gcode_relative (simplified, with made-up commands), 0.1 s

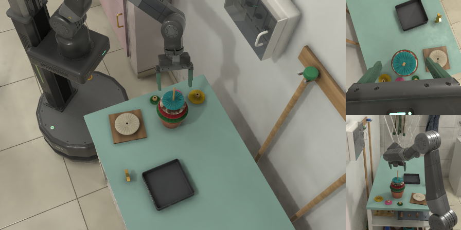R 613 -131 267, 25 -37 -89, -82 -57 0, 104. Base. Camera 887 -887 1454, -17 47 -87, 91 42 5

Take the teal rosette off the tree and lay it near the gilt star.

G91 G1 X0.1 Y0.3 Z-17.0
